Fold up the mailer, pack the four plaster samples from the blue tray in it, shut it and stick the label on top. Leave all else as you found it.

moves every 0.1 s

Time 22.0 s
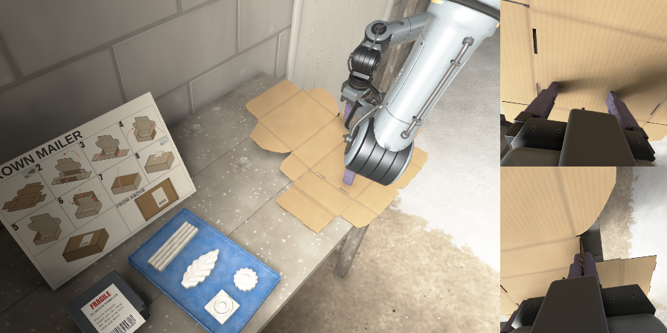C547 R582704490499600502569499572008e657615504 L580713437500600500569500572093e553616364

R517494482
R519496480
R520500479
R520504478
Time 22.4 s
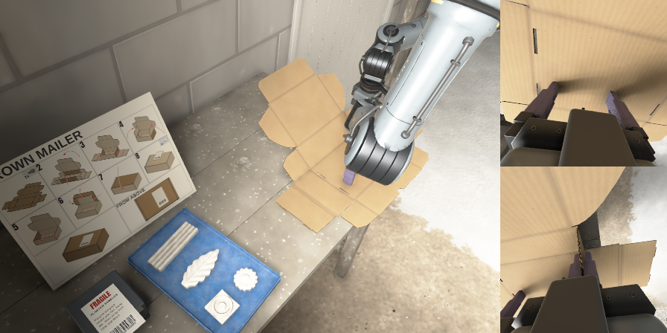C547 R588703485499600502570499572008e664616502 L580713437500600500569500572094e553616364

R520508478
R520511479
R518514481e507499503
R515514484
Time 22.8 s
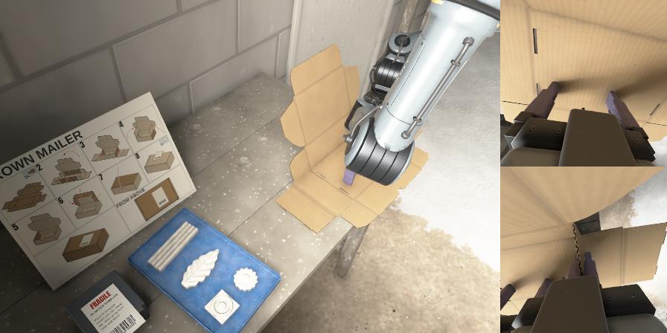C547 R596707477499600501570500572008e669616502 L580713437500600500569500572094e553616364

R511513489
R509512490
R506509493
R505508494
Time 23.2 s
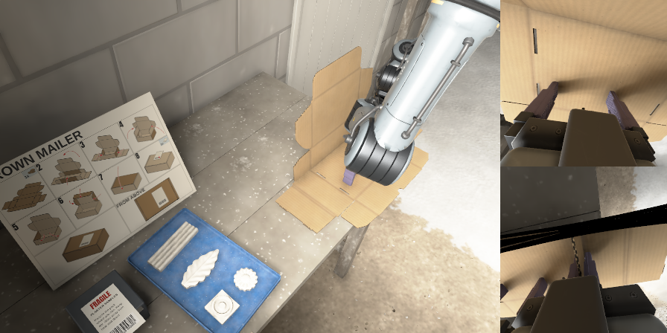C547 R598710474499600501569500572007e670615503 L580713437500600500569500572094e553616364

R504509496
R503510497499499499490
R501510499
R500510500
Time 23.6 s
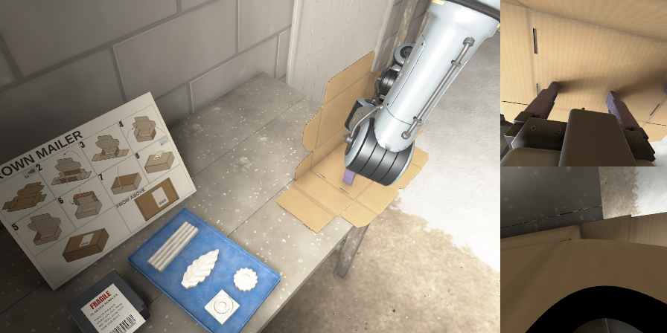C547 R599713473499600500569500572008e670615503 L580713437500600500569500572094e553616364

R499508501
hold
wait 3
L497497499
L494488495
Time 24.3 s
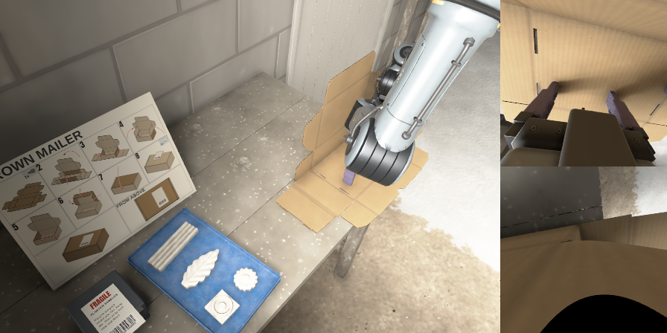C547 R599713473499600500569500572007e670616503 L580713437500600500569500572094e553616363

L481478483
L466475470e488484464
L455482465504500496500e479475459
L451492465508500492500e472469459
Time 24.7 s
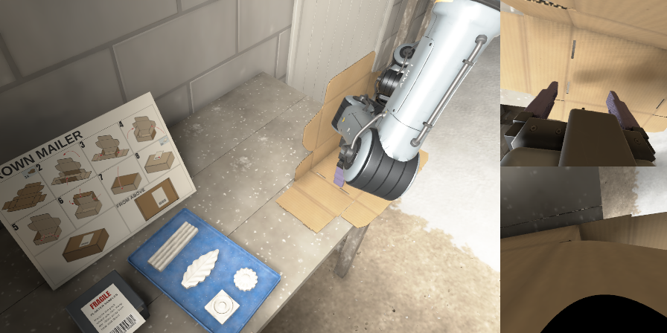C547 R599713473499600500569501572007e670615503 L568704427502600503568497573094e548609350

L449499466510501490500
L449502468510501490500
L448503469510500490500
L448504471510500491500
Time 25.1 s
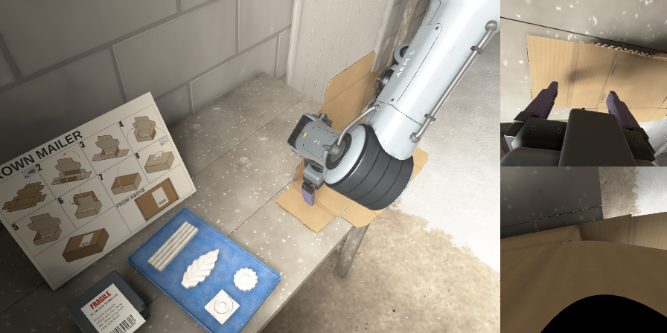C547 R599713473499600500569500572007e670616503 L546704413517597517567476570094e536595336

L446503482508501493500
L445501497505501495500
L450500519503500498500
L461500535
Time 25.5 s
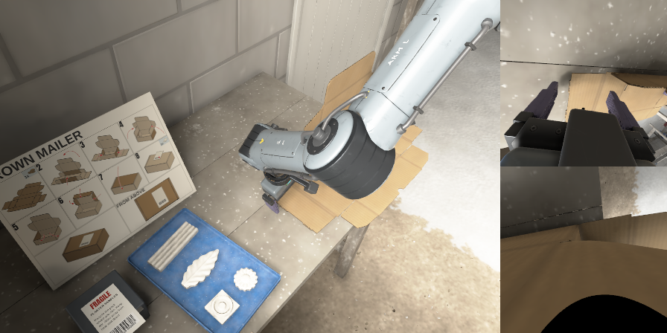C547 R599713473499600500569500572007e670615503 L523705411524593526565464567094e529593340

L487500542
L510500535
L521501509503499504500
L522501484508498508500e514488463
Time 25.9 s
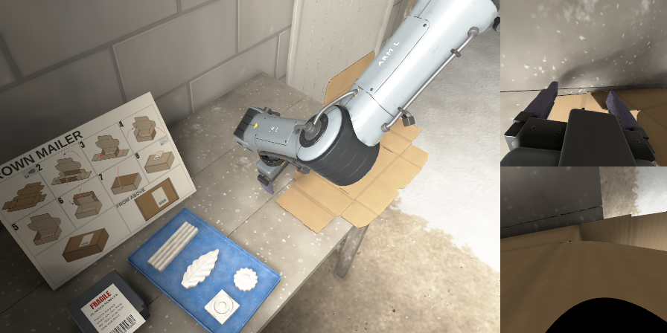C547 R599713473500600500569500572007e669616502 L524705424522593528566464566094e530598347

L528502474509497511500e519482455
L535502481509497513500
L542500493503497514500
L542497503497497516500
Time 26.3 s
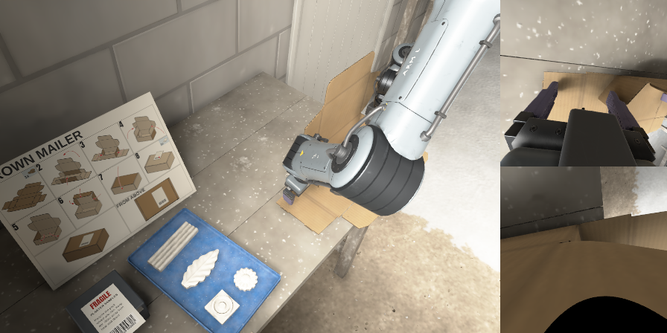C547 R599713473500600500569500572007e669615503 L538706417504593538569470566094e540593331

L535495514493497516500
L527495518491497516500
L519495522492497514500
L514495524494498511500
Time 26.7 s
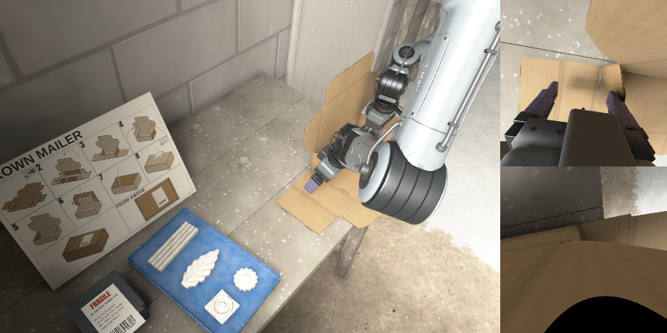C547 R599713473500600500569500572007e669615503 L549704423483594528570491571094e550602335

L507496524497499508500
L502498523500500504500
L499499518
L497500513
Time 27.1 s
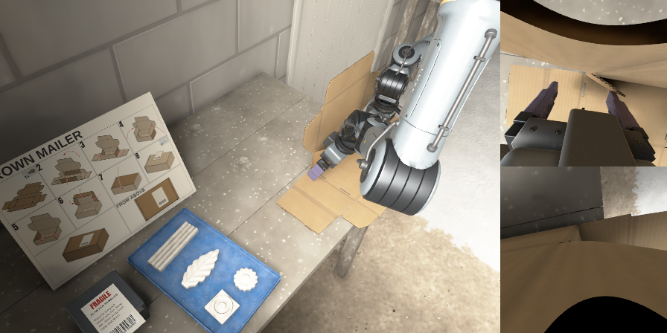C547 R599713473500600500569500572007e669615503 L552703434474593525570500572094e553608343

L497500507
L500500501
L509500490501500501500
L521500481502500502460e499496492
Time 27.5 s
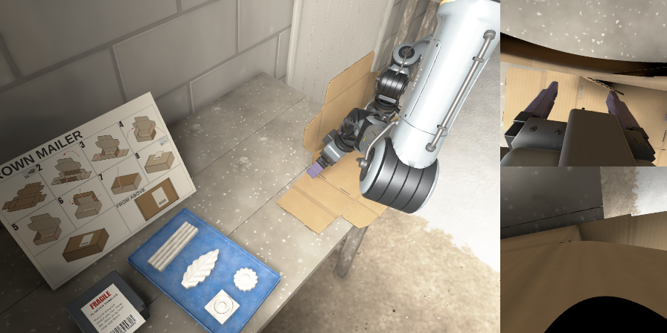C547 R599713473500600500569500572007e669615502 L553703435474593525570500572094e554608343

L534501475502500503460
L541501474503500503460
L547502476503500503500
L549503480503500504460
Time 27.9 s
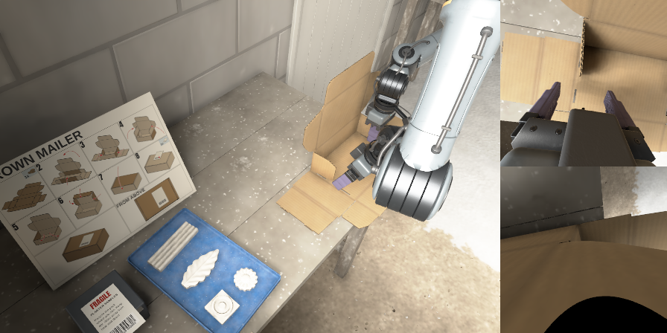C547 R599713473500600500569500572007e669615503 L570703424470591529570500572077e559608340

L551503484503500504460
L551503484503499503460
L549503480503499503460e535505503
L546505477503500504460e532502502
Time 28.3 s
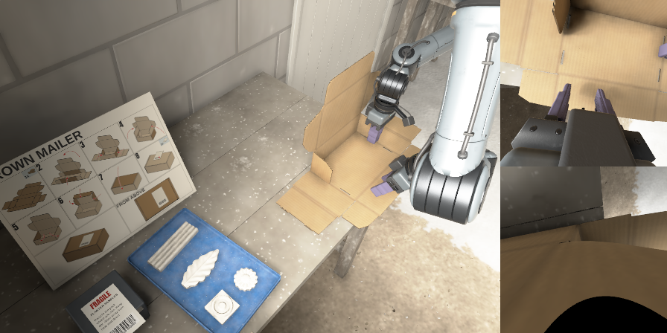C547 R599713473500600500569500572007e669616502 L593705417466588533569500572040e574611341

L537509476503500503460
L526513477502500502500
L513517485501500502500
L505518494501500502500
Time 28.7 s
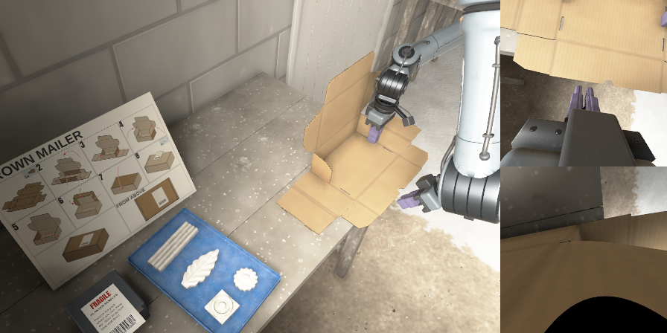C547 R599713473500600500569500572007e669615503 L605709408463585536570500572009e585611342

L500512499
hold
hold
hold
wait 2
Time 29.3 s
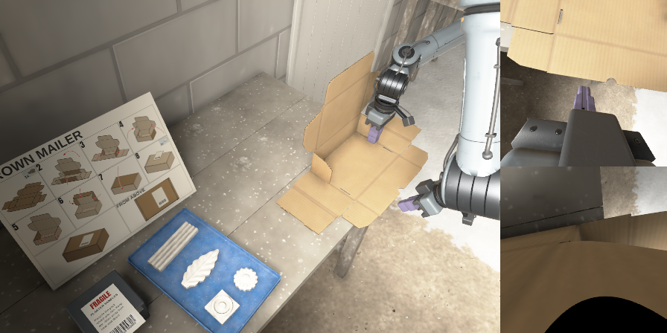C547 R599713473500600500569500572007e669615502 L605713408461585537569501572000e586612343

L499509501
L497518503500499499500
L493517507
L489512510
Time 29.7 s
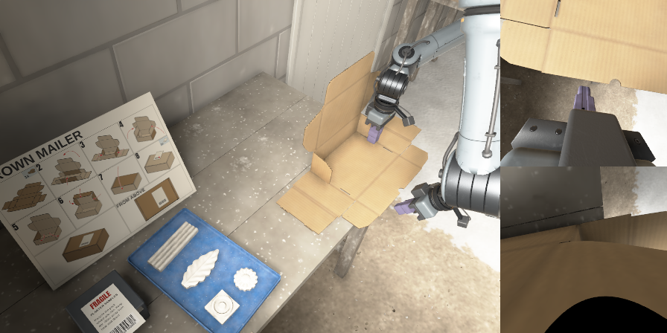C547 R599713473500600500569500572007e669615502 L605718409462585536569500573000e587613346

L489504510
L491495507e490501500
L494486503e489499495
L496479502e490497491
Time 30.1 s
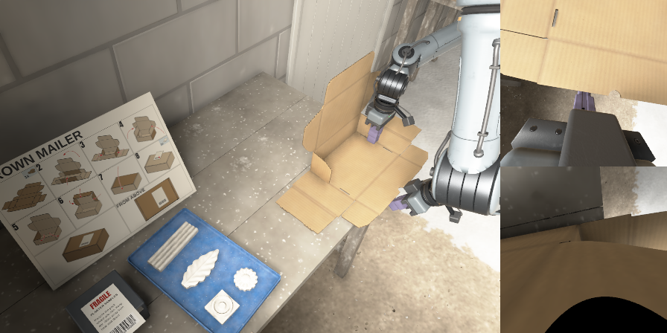C547 R599713473500600500569500572007e669615502 L601717412462585536569500572000e584613346

L495475505499500499500
L492473507498500497500
L486473512496500496500
L483475516495500495500
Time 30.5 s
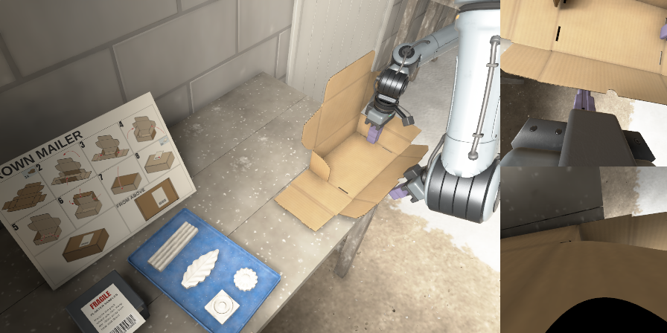C547 R599713473499600499570501571007e670616503 L598706414466588532569500572000e578611342

L479479520495500494500
L477484522494500494500
L476491522494500494500e481503508
L478498522495500494500e482503509
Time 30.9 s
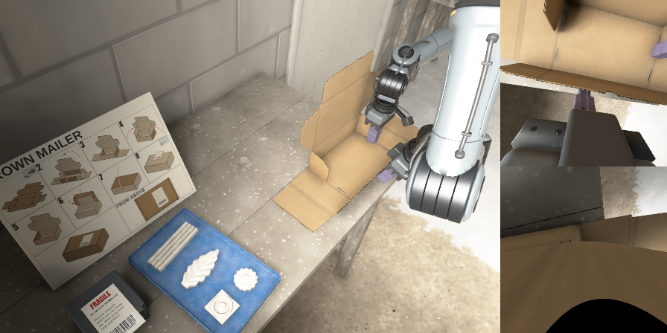C547 R599713473499600499570501571007e669616502 L590700423475594524569500572000e570611342

L479503520496500495500
L482507517497499496500
L485509513498499498500
L489509510498500499500
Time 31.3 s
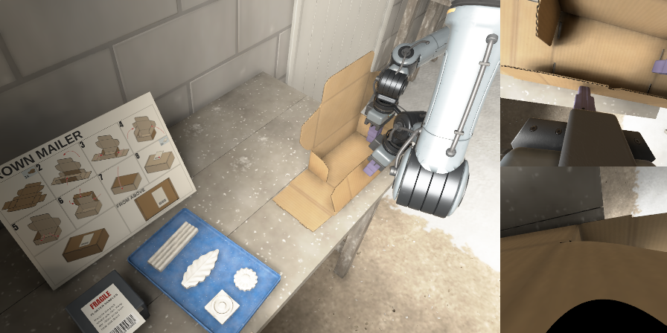C547 R599713473500600500570501572007e669616502 L583702429481596519569500573000e567613345

L493506506499500499500
L498502500
L511498484502500500500
L522496466502500500500
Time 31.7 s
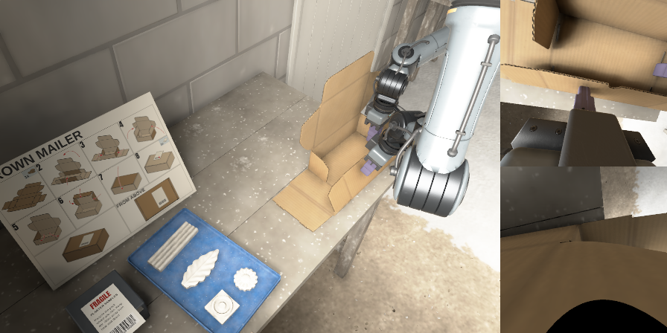C547 R599713473499600499570501572007e669616502 L583703429482596519569499573000e568612344

L516501450502501500500
L500507445503501500500e484475465
L481512444504500500500e474471466
L470514450504500499500e471470472
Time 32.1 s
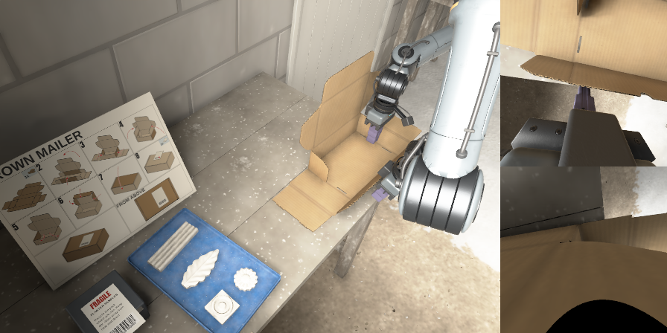C547 R599713473499600500570501572007e669616502 L584705406482596523569496572000e562602330

L468512459e473474480
L473509470502500500500
L485505484
hold
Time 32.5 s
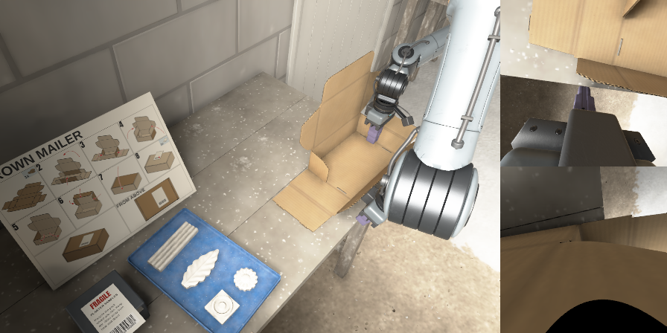C547 R599713473500600500570501572007e669616502 L573709393482595526569493572000e554594324

L500500500
hold
L498500501
L490500505500502500500
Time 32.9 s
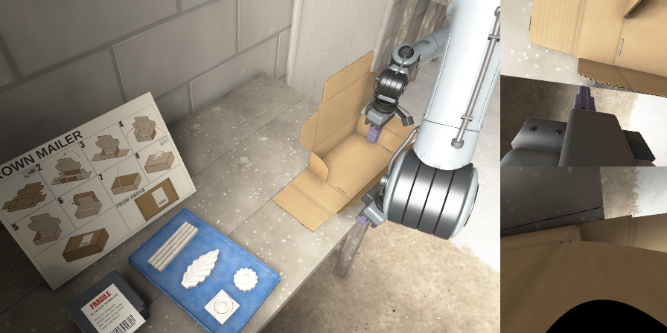C547 R599713473499600500570501572007e669616502 L573709393482595526569493572000e554594324

L481499510500504499500
L477499514502503497500
L478500517503502496500
L480501526502501493500
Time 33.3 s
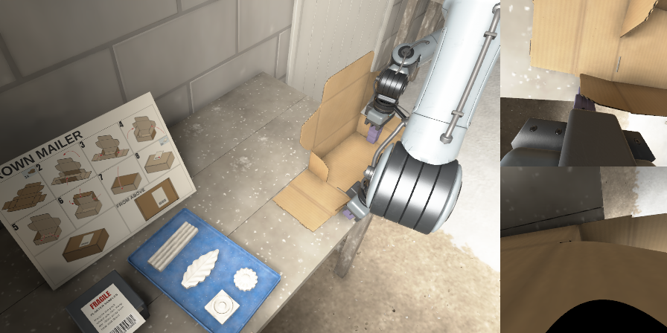C547 R599713473499600500570501572007e669616502 L564709399487595529572489568000e547592325

L481501535499501490500
L489501543494501488500
L499501547490501488500e493526537
L508500543486501491500
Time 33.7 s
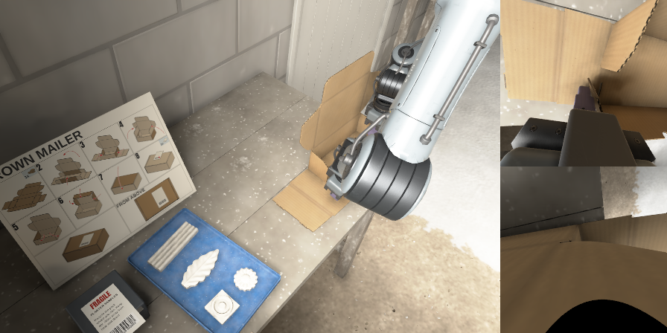C547 R599713473499600500570501572007e669615502 L560710416503597523571482569000e543599336

L514499534483501495500
L522499525486501500500
L526500518491501504500
L527500508494500504500
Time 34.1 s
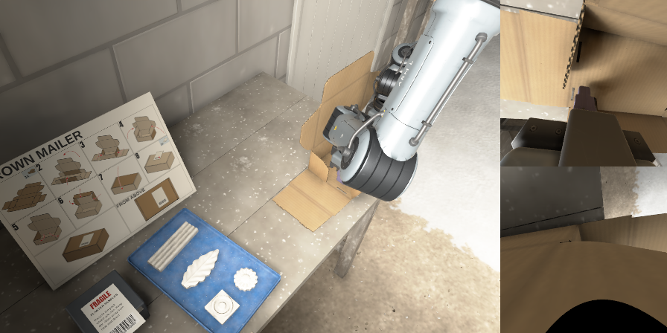C547 R599713473499600500570501572007e669615502 L566709427505600505571493570000e548610351

L525500503496500504500
L519500499
L513500498
L507500497
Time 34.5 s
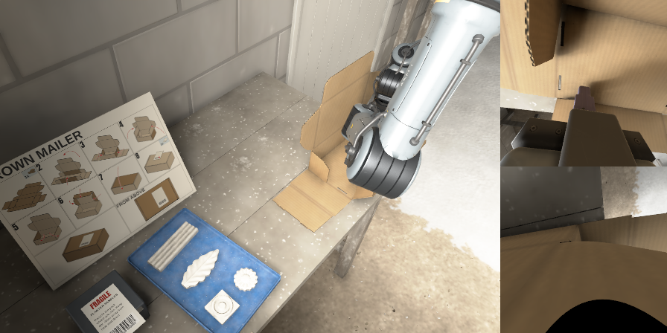C547 R599713473500600500569501572007e669615502 L576710428500600500571500570000e551612354

hold
hold
hold
L492492504500514500540
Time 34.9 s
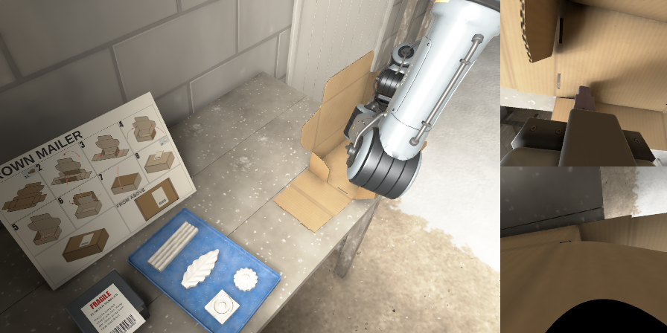C547 R599713473500600500569501572007e669615502 L577709428500600500573500568000e551612354

L484483506500529500540e483497507
L480472499500541500540e475491503
L484465489500549499540e472487498
L489462483500552499540e472485497
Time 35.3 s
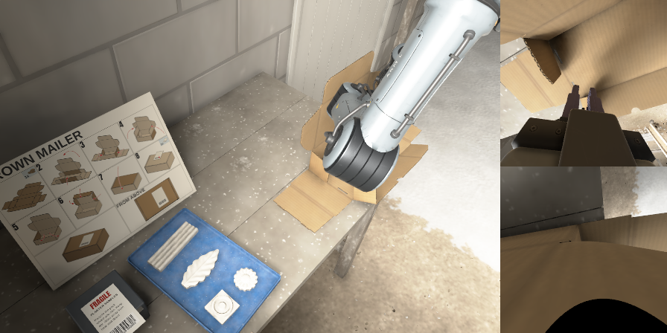C547 R599713473500600500569500572007e669616502 L570698427500600501598500519019e541609354

L492466482499552500540
L492481483499552500540
L491496485500550500540
L491504489501537502532
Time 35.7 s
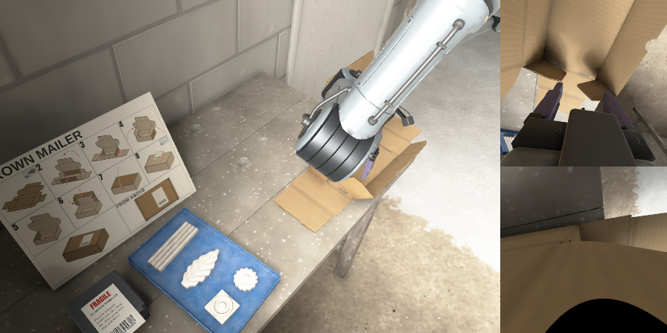C547 R599713473500600500569501572007e669616502 L566689419500600501579500439084e530601353

L492507496503521504500
L491508503503508503500
L489508508501502501500
L489509512
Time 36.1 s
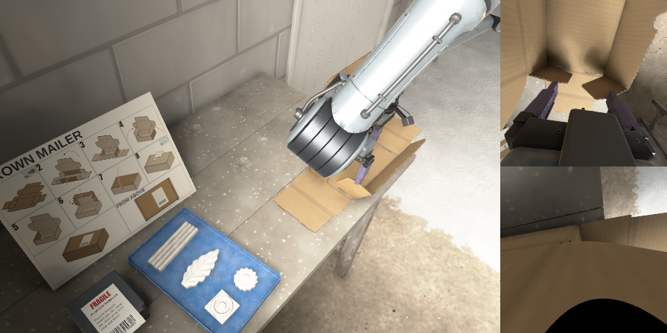C547 R599713473500600500569500572007e669616503 L561691421498600502570503429094e526598353

L491510512
L493510509
L495509507501499500500
L500510503499499499500
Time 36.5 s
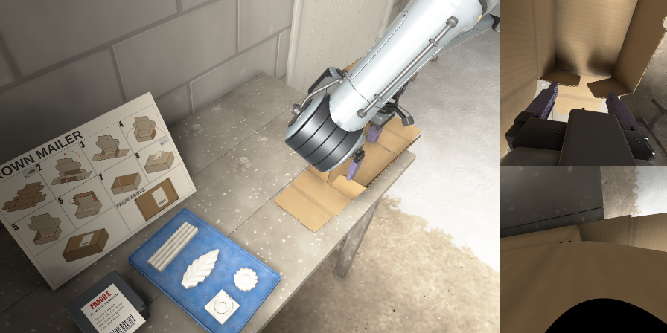C547 R599713473500600500569500572007e669616502 L557692425499600500570501429093e526600357

L502510501499499499496
L504511500
R502506500500499499540 L505512499
R502501500500499499540
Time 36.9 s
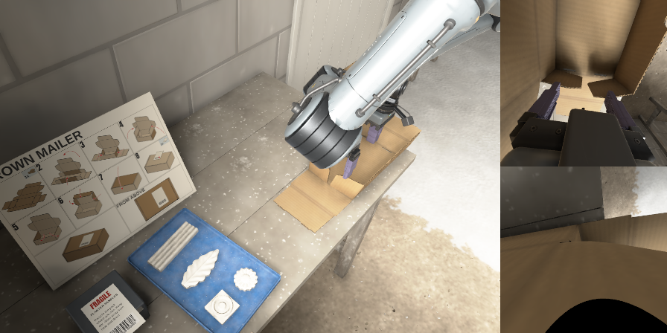C547 R599713473500600500569500572007e669616502 L556694426501600498570498429087e526601360

R502494500501500500540
R500484498502501501540
R497477496503502503540
R492479493503502504535 L505508497501499500500
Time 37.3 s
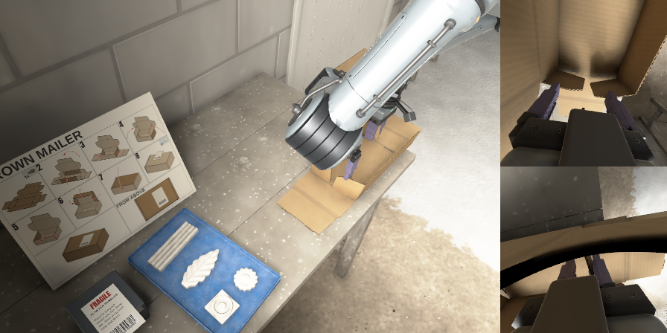C547 R597706473497600503571500571041e672616502 L557694426500600500570500429088e527601359

R489485488503501503500e494499501
R484491483503500505500
R481497482503500507500
R480499484503500508500
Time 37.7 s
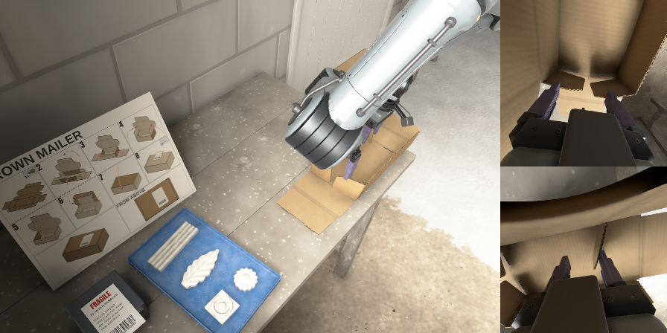C547 R589702466489599508571503571055e667615503 L557694426500600500570500429088e526601359

R478499488503499508500
R479499494504499508500
R482500498504500509500
R487499499503500509500
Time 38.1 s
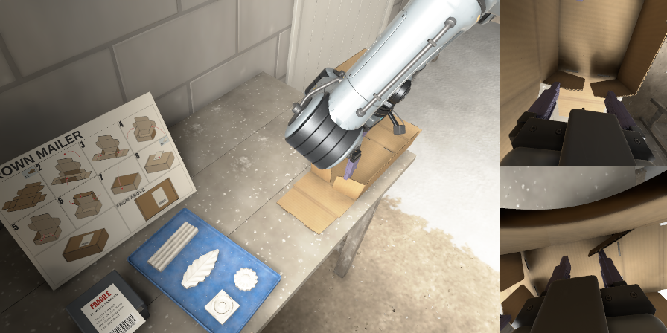C547 R581702464478597513570507571054e658613508 L557694426500600500570500429088e526601359

R491499500503500508500
R497500501
hold
hold
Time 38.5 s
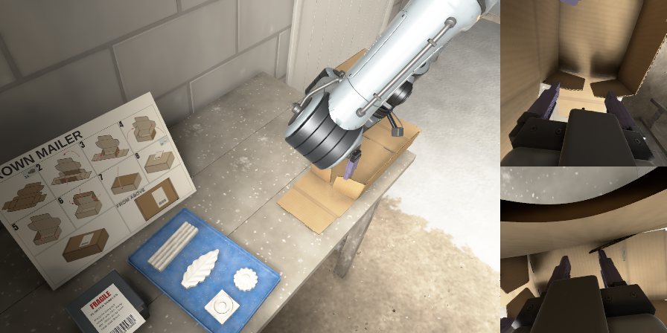C547 R578702464471594515569510571054e655612511 L557694426500600500570500429088e526601359

hold
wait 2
R503501499
R503501498
hold
